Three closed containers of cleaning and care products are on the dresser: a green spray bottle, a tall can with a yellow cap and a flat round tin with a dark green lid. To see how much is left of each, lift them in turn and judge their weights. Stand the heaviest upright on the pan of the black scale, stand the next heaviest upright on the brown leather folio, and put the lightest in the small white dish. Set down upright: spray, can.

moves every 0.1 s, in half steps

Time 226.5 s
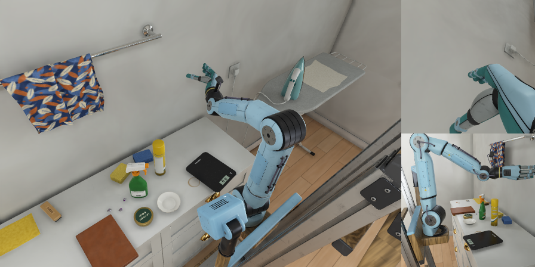C544 R511667523422492562562503578096t515488623i521606624m504606625r487607622l472604602e572632394

R500498497
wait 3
R502500499e498490507
Re498484510
Re496478514
Re496476514
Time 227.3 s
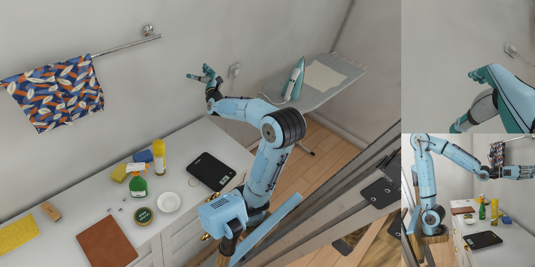C544 R511667523422492562562503578096t515488623i521606624m504606625r487607622l472604602e572630395

Re496474517
Re494472518
Re494468521
Re492466522
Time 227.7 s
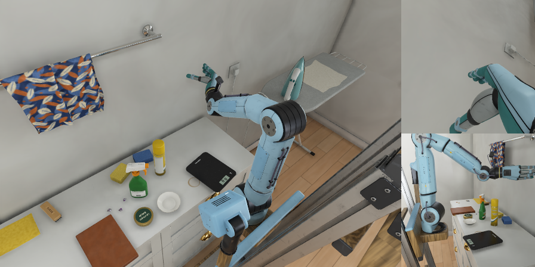C544 R511667523422492562562503578096t515488623i521606624m504606625r487607622l472604602e571625397

Re492462525
Re492460528
Re490458532
Re490456535
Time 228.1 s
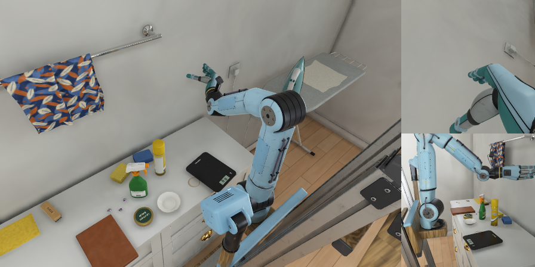C544 R511667523422492562562503578096t515488623i521606624m504606625r487607622l472604602e570619401

Re486454537
Re486452540
Re486452543
Re486452546
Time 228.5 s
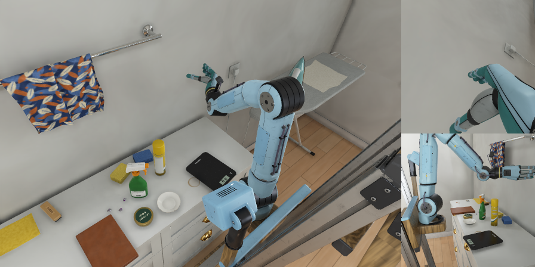C544 R511667523422492562562503578096t515488623i521606624m504606625r487607622l472604602e568611407

R499500498e483452548
Re481452549
Re479454551
Re481456552
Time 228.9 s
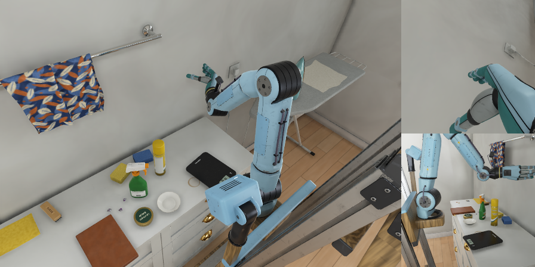C544 R511667523422492562562503578096t515488623i521606624m504606625r487607622l472604602e565603415

Re481458552
Re481460552
Re481462552
Re481464552
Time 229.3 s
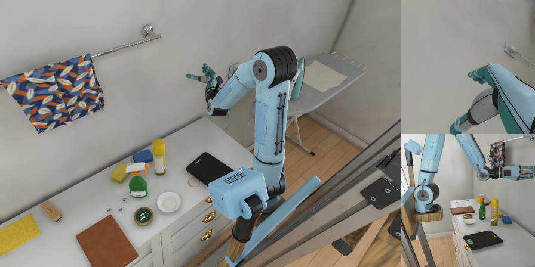C544 R511667523422492562562503578096t515488623i521606624m504606625r487607622l472604602e562597423

Re481466552
Re479468551
Re479470551
Re479472551
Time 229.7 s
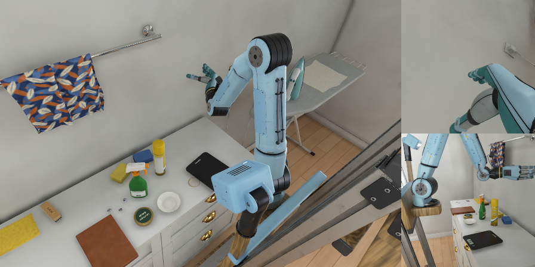C544 R511667523422492562562503578096t515488623i521606624m504606625r487607622l472604602e559591431

Re479474551
Re479476551
Re479478551
R502498499e479480551
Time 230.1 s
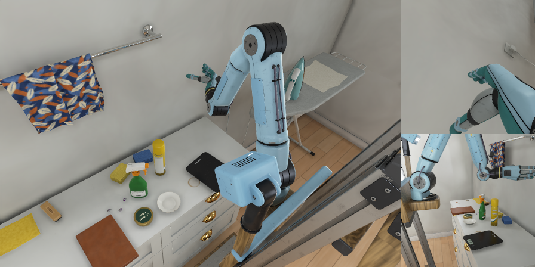C544 R511667523422492562562503578096t515488623i521606624m504606625r487607622l472604602e556587439

Re480480548
Re480482548
Re478484546
Re480486545
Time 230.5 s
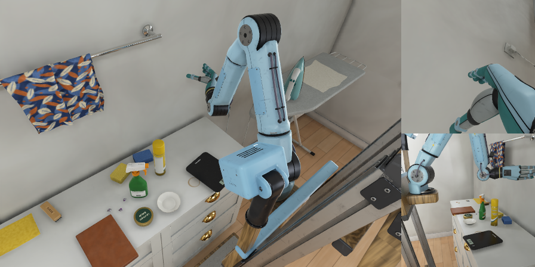C544 R511667523422492562562503578096t515488623i521606624m504606625r487607622l472604602e552584447

Re482488544
Re482488541
R500498497e483490540
Re482492535
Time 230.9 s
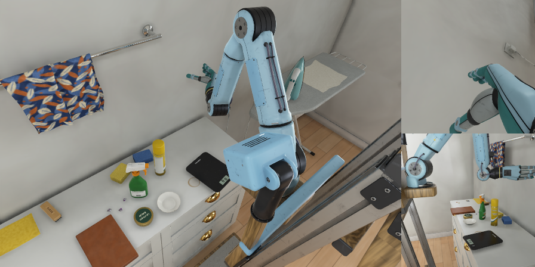C544 R511667523422492562562503578096t515488623i521606624m504606625r487607622l472604602e549582454

Re486492530
Re488494526
R500496497e489494522
Re492496519
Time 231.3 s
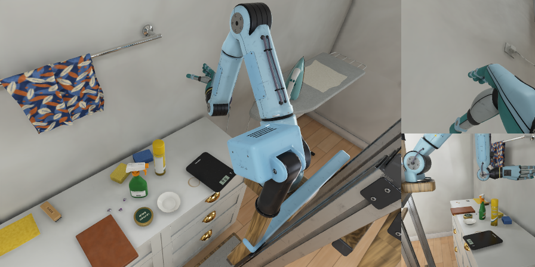C544 R511667523422492562562503578096t515488623i521606624m504606625r487607622l472604602e547581459

Re493496516
hold
Re496498511
hold
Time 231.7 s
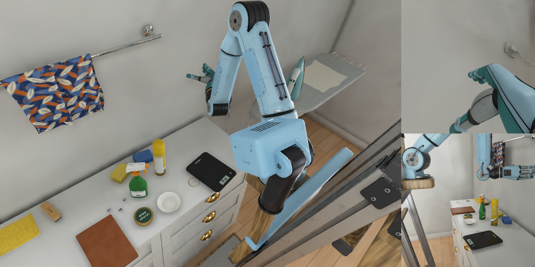C544 R511667523422492562562503578096t515488623i521606624m504606625r487607622l472604602e546581461

Re496498508
hold
hold
hold
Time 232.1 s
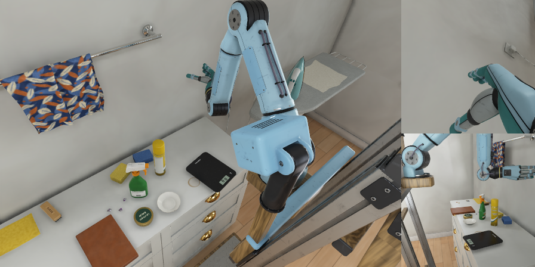C544 R511667523422492562562503578096t515488623i521606624m504606625r487607622l472604602e546581462

hold
R499510486499496496500
R494526471495492488500t500501500i500499500m500499500r500499500l500499500
R489548452493484479500t500505501i500498501
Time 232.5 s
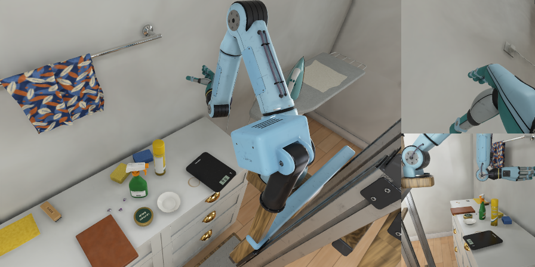C544 R510670521420495560560502580096t515489623i521605624m504606625r487606622l472603603e545581462

R484566440493480472500t500501500i500499500m500499500r500499500
R480578428492476468500t500500501i500499500m500498500r500498500l500500501
R478586423490474466500i500499500m500497500r500498500l500499501
R478588420489474465500t500501500m500498500
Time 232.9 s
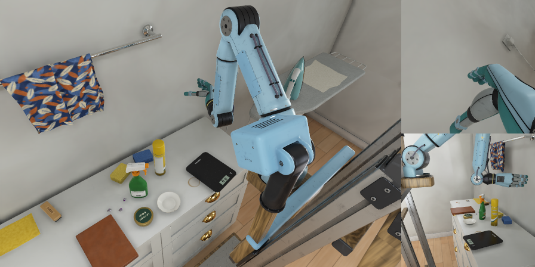C544 R507683509414512549549496587096t515489623i521603625m504603625r488604622l472603603e540586464

R478588420488472463500t500503501i500499501r500499500l500501500
R478590420488472463500t500502501m500499500r500499500l500499501
R477590418488472463500t500502501i500498501m500498500r500499500l500501500
R475590419488472463500t500503501i500497501m500499500r500498500l500498501e445544496
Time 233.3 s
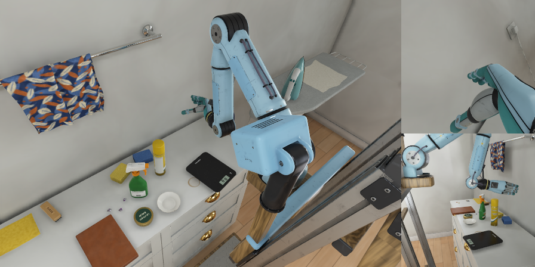C544 R503699496412533534534494594094t515493624i521602626m504602625r488603622l472602604e533593465

R475590419489474465500t500510502i500494501m500498500r500498500l500498501e436544491
R475590419489472465500t500501500i500499500e435544487
R475590419489474462500t500504501i500501500m500497500r500498500l500499500e440544484
R475590419489472462500t500515501i500495501m500494500l500501500e444542482
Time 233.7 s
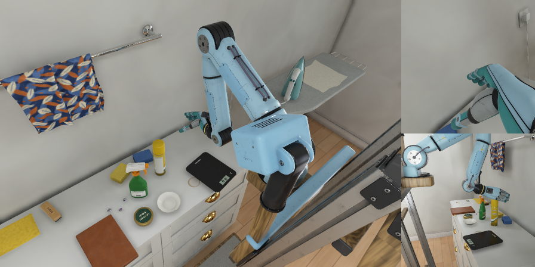C544 R499715483417552519518494598087t515498626i521600626m504599625r488600622l473597606e523600464

R472590419488472463500t500498499i500498499m500498500r500498500l500501500e441538476
R473586424489474465500t500502500i500497500m500498500e446538475
R477578431490476469500t500489498i500505499m500501500e447532474
R483562444492482475500t500495498i500502499
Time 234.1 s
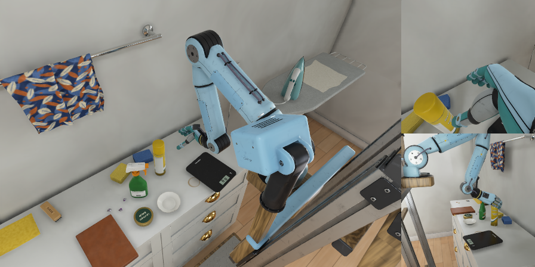C544 R495729470426568504503498600084t515499625i521598626m504597625r488599622l473597606e514607460

R486546457495486481500
R491526474t500498499
R497512487498496494500t500499500
hold
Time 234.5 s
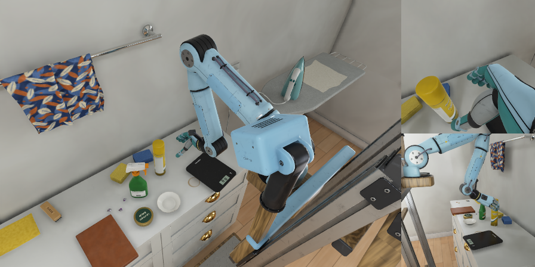C544 R494734466431572499499500600087t515496624i521598625m504597625r488599622l473597606e510610458

hold
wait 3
R500496497
R502496496
hold
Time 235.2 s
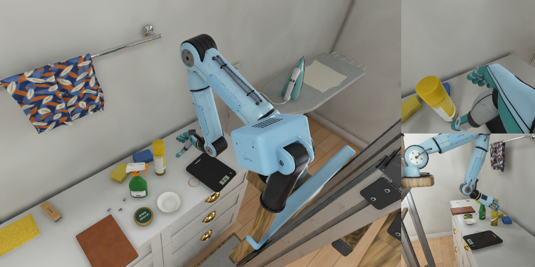C544 R494734466431572499498500600087t515496624i521598625m504597625r488599622l473597606e510609458

hold
hold
R486510499t500501500i500498500r500498500l499500500
R470524499t500502500i500497500m500498500l500498501
R451540497t500503500m500499500r500496500
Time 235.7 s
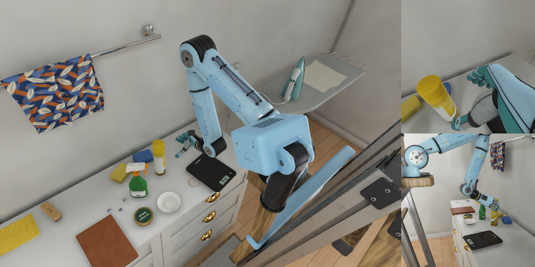C544 R492735465431572499498500600085t515497624i521596625m504597625r488597622l472596607e509611457

R438550497t500509501i500495501m500497500r500495500l500498501
R434552495502500499500t500503500i500497500m500497500r500498500
R434550495t500504500i500496500m500495500r500496500l500497501
R438544497t500499500i500501500m500499500
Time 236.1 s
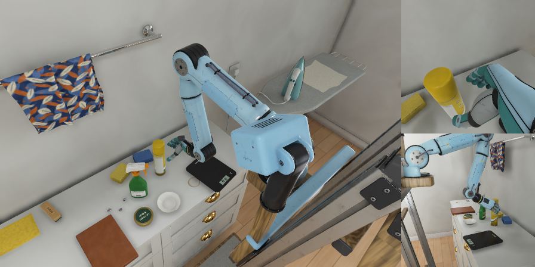C544 R482744465431573499498500600075t515502625i521591625m504593625r488593622l473593608e504617455

R441540497t500505500i500497500m500498500r500495500l500497501
R448534496t499500500i500498500r500499500l500498501
R457528499t500503500i500496500m500495500r500498500
R473518499t500505500i500497500m500498500
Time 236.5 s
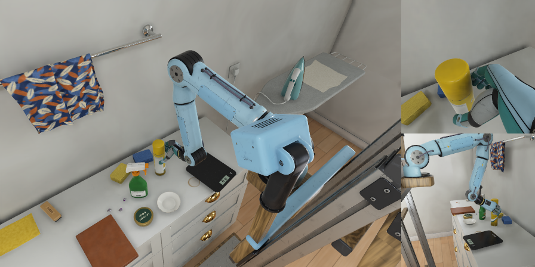C544 R473750465431573499498500600071t515504625i521589625m504591625r488590622l473591609e500622453

Rt501514500i500493500m500496500
Rt500500499i500499500m500498500
Rt500501500i500497500m500497500r500497500l500497500
Rt500507499i500493500m500494500r500493500l500494500
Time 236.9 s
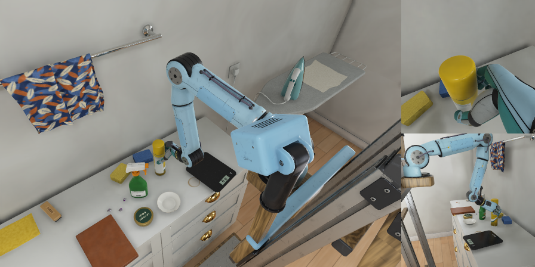C544 R471751465431573499498500600061t515510624i521585625m504587625r488588622l473589609e499624452

Rt501518498i500488499m500493499r500491500l500492500
Rt501520497i500488499m500493499
R502494499t501520496i500485498m500493499
R502480499m500493499r500495500l500496500
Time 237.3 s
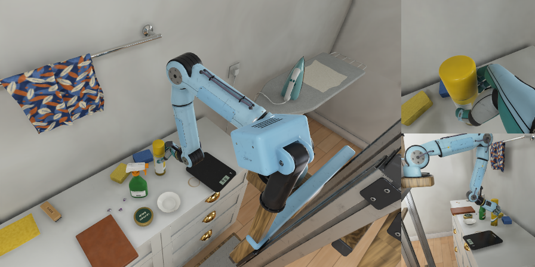C544 R471751465431573499498500600051t515516624i521582625m504582625r488579622l473581609e499624452

R502462499l500496500
R502442499t503519497
R502432499
R502434499r500497500e516432482
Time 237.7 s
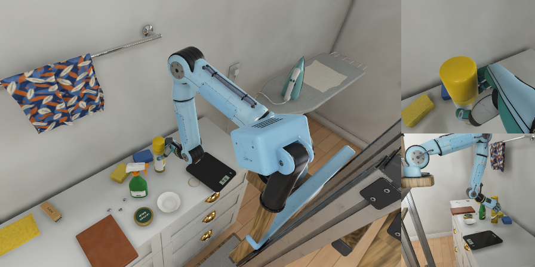C544 R471744465431573499498500600051t515516624i521581625m504581625r488576622l473577609e501616451

R502444499
R502464499
hold
R502490499
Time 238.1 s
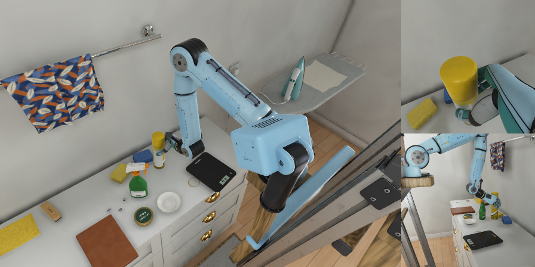C544 R471738465431573499498500600051t515515624i521581625m504581625r488575622l473577609e503609449

hold
R502496499
hold
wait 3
Rt503521496i499486498r500499500
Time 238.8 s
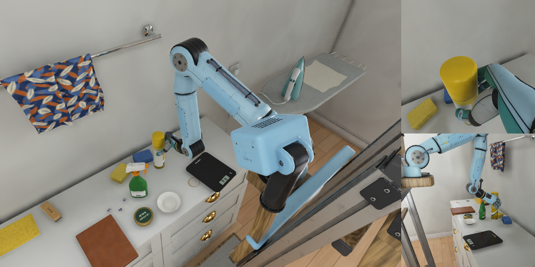C544 R471737465431573499498500600051t515515624i521581625m504581625r488575622l473577609e503609449

hold
R502506499
R502524499499500498500
R503544500
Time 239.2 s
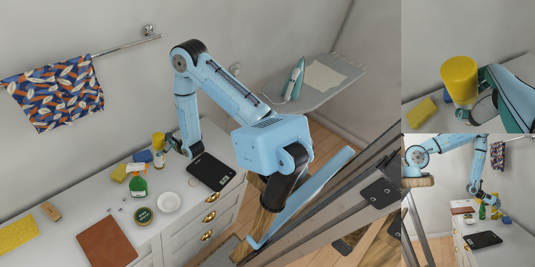C544 R471740465432573499498500600051t516515624i521581625m504581625r488575622l473577609e503610449

R504558499500500497500
R504558499500500497500
R504550499
R503536500t501512499i500492500m500497500
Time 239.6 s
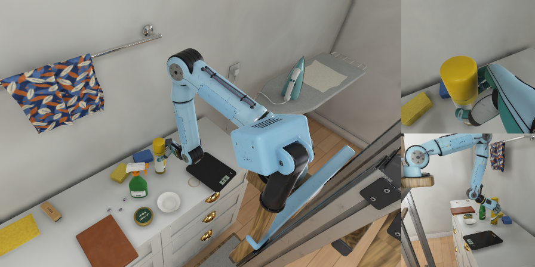C544 R471749465433574499498500600051t516515624i521581625m504581625r488575622l473577609e500619451

R503520500t500501500i500499500m500499500r500499500
Rt500499500i500501500m500501500r500501500l500501500
R502500499
Rt501500500i500501500m500501500r500502500l500502500
Rt501500500i500501500m500502500r500502500l500502500
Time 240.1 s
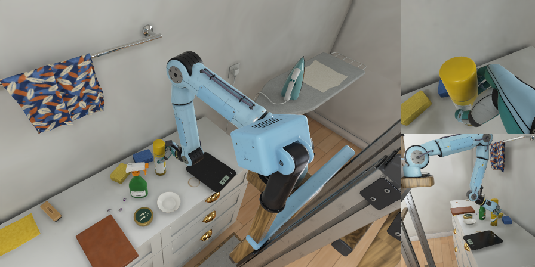C544 R471751465433574499498500600055t515513624i521583625m504582625r488576622l473578609e499622452

Rt501496500i500504500m500505500r500505500l500505500
Rt500492500i500505500m500505500r500509500l500509500
Rt499493500r500510500l501507500
Rt499497500i500501500m500501500
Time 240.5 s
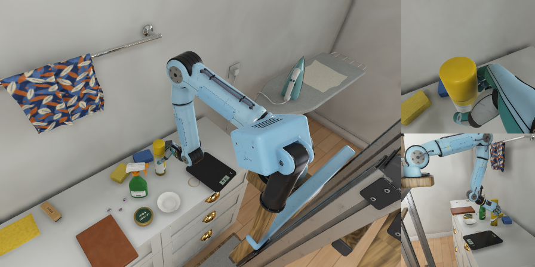C544 R471751465433574499498500600066t515506624i521588625m504587625r488584622l473587609e499622452

Ri500499500l500502500
Rt500501500m500499500
hold
hold
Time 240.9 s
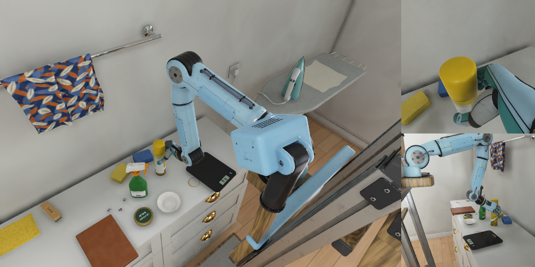C544 R471751465433574499498500600065t515507624i521587625m504587625r488587622l473589609e499622452

R519486498t500497500i500503500m500503500r500503500l500503499
R538472499t500498500i500502500m500502500r500502500l500502499
R567452499t500495500i500505500m500505500r500505500l500504499
R586442494t500498500i500502500m500502500r500501500l500501500
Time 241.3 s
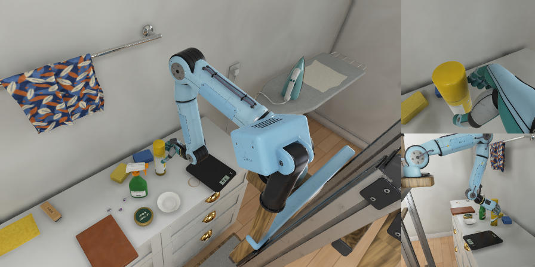C544 R478746465433574499498500600073t515503624i521591625m504590625r487591622l472593608e501620453

R588448469502492496500t500496500i500504500m500504500r500504500l500503499e519468505
R579466435504486492500t500494500i500506500m500506500r500506500l500505498e497490490
R551492401505478491500t500491500i500509500m500509500r500510500l500508496e466522468
R529514381505476488500t500491499m500509500r500509499l500507497
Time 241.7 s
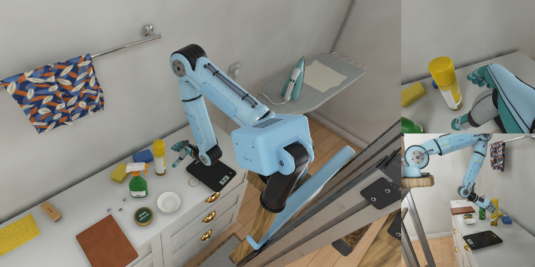C544 R490742455436577495491498600089t515495624i521599626m504598625r487600622l473598606e502616453

R510530370507474486500t500495500i500505500
R497534368509472485500
R487538365509470485500t500499500
R477538366509468482500
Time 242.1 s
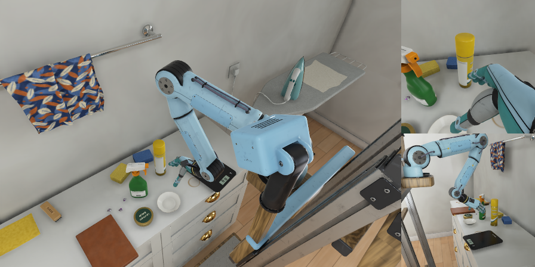C544 R489748434444582489475495597096t515491624i521603625m504602625r487603621l472602604e491626442

R466538370509464482500
R451538377510462481500t500499500i500501500m500502500r500501500l500501499
R435536390511460478500e461494390
R423532403511460478500e472478396
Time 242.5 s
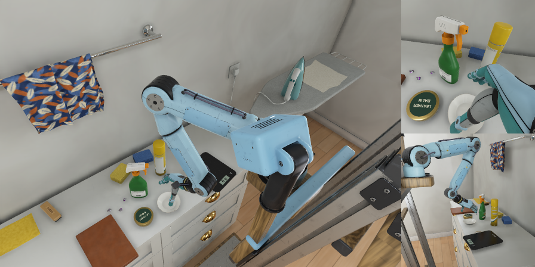C544 R481754414456588484455494589096t515490624i521602625m504604625r487604621l472602603e483630425

R412526425509460480500t500498499i500503499m500502500r500502500e483464410
R410522444510464481500t500499500i500503499l500499501e490458428
R418516464509472485500t500498500i500503499r500502500l500500501
R436510475507480489500l500501500
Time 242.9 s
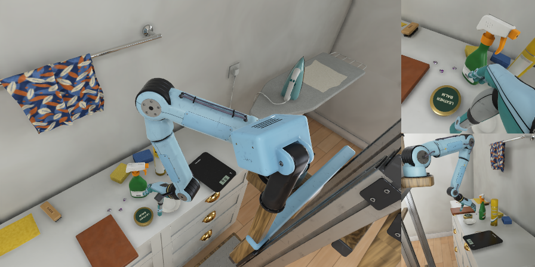C544 R468759405469593481438495578096t515489623i521605624m504606625r487606621l472602603e480624412

R461504488502488493500l500502499
R481500495
hold
hold
